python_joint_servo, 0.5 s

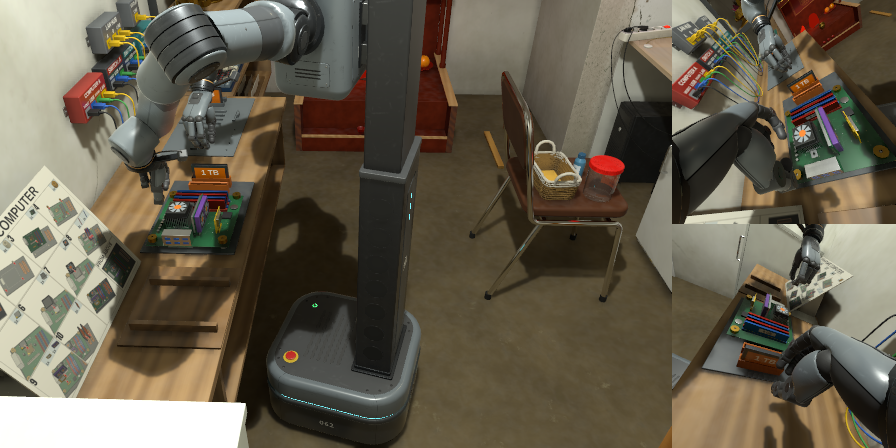R joints 24 45 -49 113 77 -61 -34, 415 -33 116, -16 8 -98, 7 100 7, 20, tips 17 28 124, 25 65 125, 6 65 124, -13 40 66. L joints 7 108 -47 136 106 -17 -43, 356 293 155, 0 0 -100, -49 87 0, 16, tips 17 -24 108, 26 -69 109, 6 -44 75, -13 -40 66. Torso joints 764. Base. Camera -342 1202 872, 24 -77 -60, -96 -29 0
right.servo_j([0.422, 0.779, -0.849, 1.972, 1.342, -1.060, -0.590])
right.gripper.move(0.020)
right.move_thumb(0.017, 0.028, 0.124)
right.move_index(0.025, 0.065, 0.125)
right.move_middle(0.006, 0.065, 0.124)
right.move_ring(-0.013, 0.040, 0.066)
left.servo_j([0.131, 1.881, -0.813, 2.372, 1.845, -0.296, -0.757])
left.gripper.move(0.016)
left.move_thumb(0.017, -0.024, 0.108)
left.move_index(0.026, -0.069, 0.109)
left.move_middle(0.006, -0.044, 0.075)
left.move_ring(-0.013, -0.040, 0.066)
torso.move(0.764)
base.move(0.000, 0.000, 0.000)

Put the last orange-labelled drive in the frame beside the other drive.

right.servo_j([0.264, 0.891, -0.726, 2.032, 1.210, -0.901, -0.338])
right.move_ring(-0.013, 0.040, 0.067)
left.servo_j([0.130, 1.882, -0.813, 2.373, 1.844, -0.295, -0.757])
left.move_middle(0.006, -0.044, 0.074)
base.move(0.000, 0.000, 0.001)
